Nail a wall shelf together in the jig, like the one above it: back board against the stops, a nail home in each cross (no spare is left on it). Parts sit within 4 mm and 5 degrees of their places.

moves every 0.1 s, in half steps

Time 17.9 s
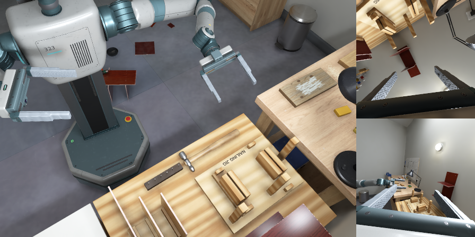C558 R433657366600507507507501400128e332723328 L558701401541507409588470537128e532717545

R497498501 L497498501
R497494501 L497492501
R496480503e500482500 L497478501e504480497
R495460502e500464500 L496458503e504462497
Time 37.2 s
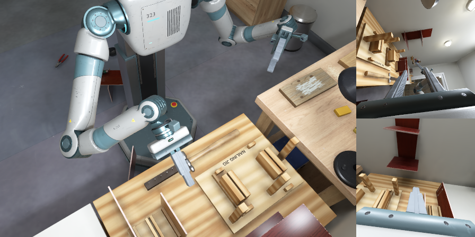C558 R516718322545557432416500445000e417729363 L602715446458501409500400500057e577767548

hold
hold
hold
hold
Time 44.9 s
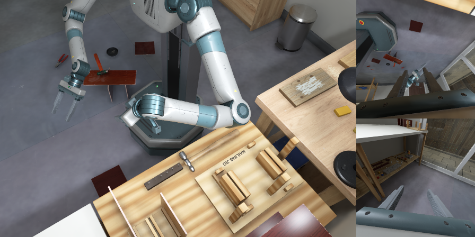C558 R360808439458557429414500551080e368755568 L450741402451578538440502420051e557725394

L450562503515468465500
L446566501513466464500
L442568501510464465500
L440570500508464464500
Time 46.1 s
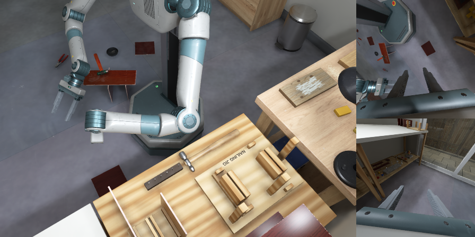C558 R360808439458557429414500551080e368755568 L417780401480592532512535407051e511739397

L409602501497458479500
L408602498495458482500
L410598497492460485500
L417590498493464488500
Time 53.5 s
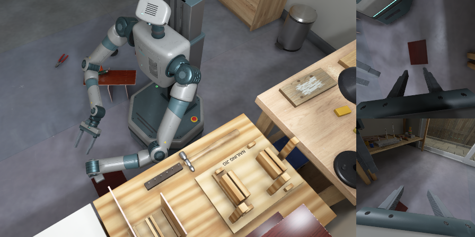C558 R360908439459557429414500551080e368855568 L392909400486597522551526418051e483844409

R500538500e498540499 L502538501e497542501
R500548500e501550498 L502550501e497550501
R500560500e503556499 L502560501e496554503
R502564501e505558498 L500564500e496556503
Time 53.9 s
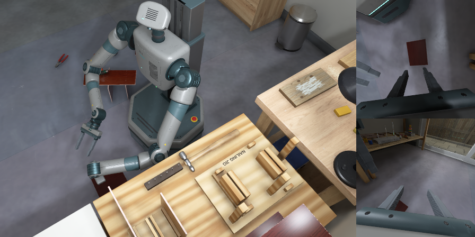C558 R360917439459557429414500551080e368863568 L393917400487597522551526418051e483852409

R500560500e503556499 L500560500e496554503
R500554500e501554498 L500554500e497554501
R500552500e501554498 L500552500e497554501
R500554500e501554498 L500552500e497554501
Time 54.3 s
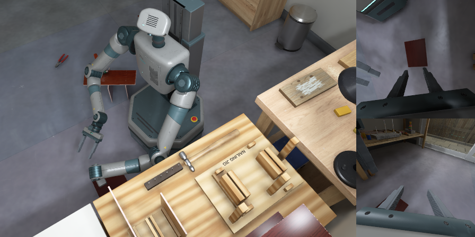C558 R360927439459557429414500551080e369872568 L392927400486597522551526418051e483861409

R502552501e500554500 L500550500e497554501
R502552501e500554500 L502552501e497554501
R502548501e498554499 L502550501e497554501
R499550502e500554500 L502552501e497554501
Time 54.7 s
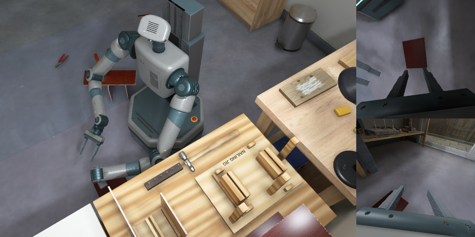C558 R360936439459557429414500551080e369881568 L393936400487597522551526418051e483870409

R500552500e500554500 L500552500e497554501
R500554500e501554498 L500554500e497554501
R500554500e501554498 L500552500e497554501
R500550500e500554500 L500550500e497554501
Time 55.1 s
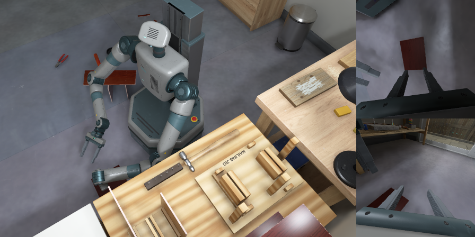C558 R360945439459557429414500551080e369890568 L392945400486597522551526418051e483879409

R500552500e500554500 L500550500e497554501
R500550500e500554500 L500552500e498554499
R500554500e500554500 L502554501e497554501
R500550500e498552499 L502552501e500552500
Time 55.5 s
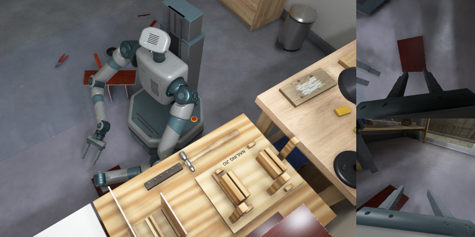C558 R360954439459557429414500551080e369899568 L392954400486597522551526418051e483888409

R500548500e498552499 L502548501e500552500
R500540500e496550500 L500540500e499552497
R500532500e496542500 L500530500e498542499
R500518500e497526501 L500518500e498528499
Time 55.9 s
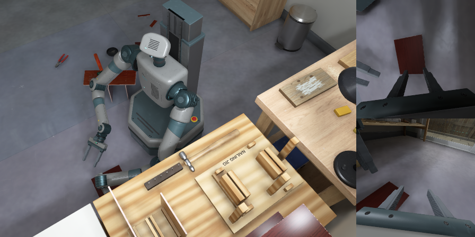C558 R360962439459557429414500551080e368908568 L393962400486597522551526418051e483897409

hold
hold
hold
R502510501 L500510500
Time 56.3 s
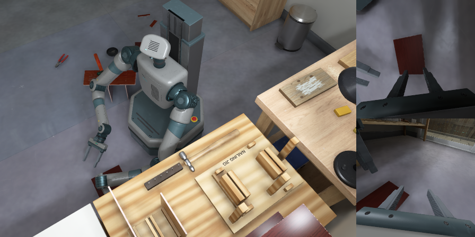C558 R360963439459557429414500551080e368909568 L393963400486597522551526418051e483898409

R502524501 L499522502
R504548502 L499548502
R501572503 L499570502
R503596504 L499596502
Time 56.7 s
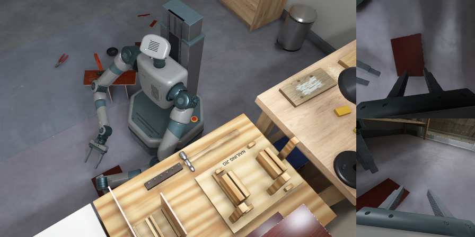C558 R360971439459557429414500551080e371911568 L392971400487597522551526418051e482899411

R502610505 L499608502500502500500
R503608504 L499608502
R504598506502502501500 L500596500
R503574504 L500574500
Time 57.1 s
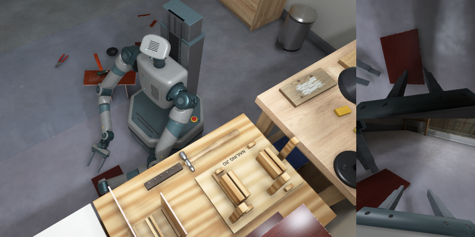C558 R360989440458557430414500551080e378917565 L392989401487596523550526418051e477901416

R503552504 L500550500
R502526501 L500526500
hold
hold
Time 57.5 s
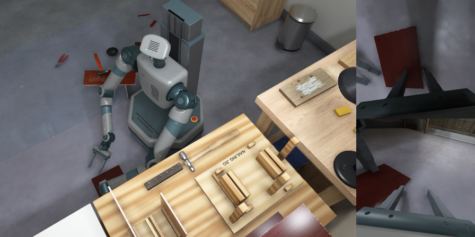C558 R360994440458558430414500551080e382919564 L392994401487597522550526417051e475902418

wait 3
R498498499 L500498500
L498498499
hold
R498498499
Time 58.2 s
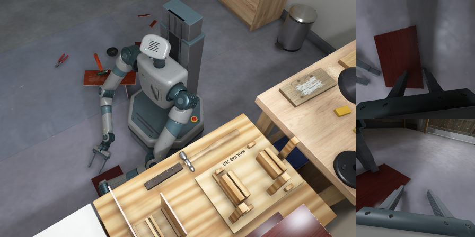C558 R360994440458558430414499551080e382919564 L392994401487597522550526417051e474901418

hold
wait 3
R500500500
L502500501
R500502500 L502502501
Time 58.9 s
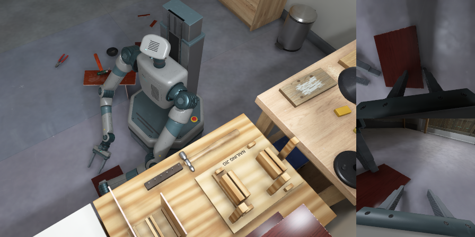C558 R360994440458558430414500551080e382919563 L392994401487597522550526417051e474901418

R502504501 L502504501
L500504500
R500504500
L500502500
